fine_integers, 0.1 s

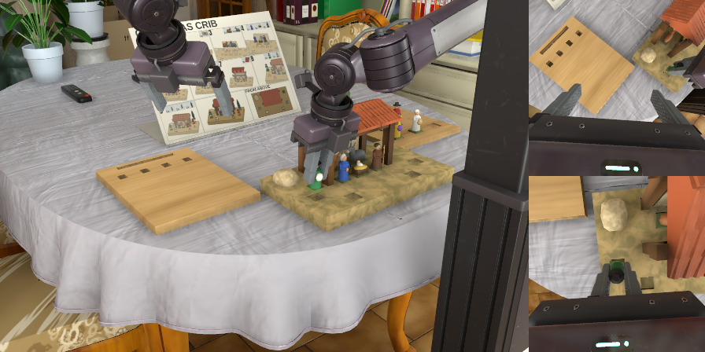R 186 131 847, 26 0 -97, -1 -100 0, 19. L 277 319 991, 30 -44 -85, -83 -56 0, 110. Base. Camera -487 718 1252, 74 -52 -42, -58 -81 -2
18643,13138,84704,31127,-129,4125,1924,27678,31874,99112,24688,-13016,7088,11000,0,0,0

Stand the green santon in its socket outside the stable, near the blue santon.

18730,13011,84649,31130,-126,4129,0,27781,31758,99030,24691,-13023,7092,11000,-18,2,0
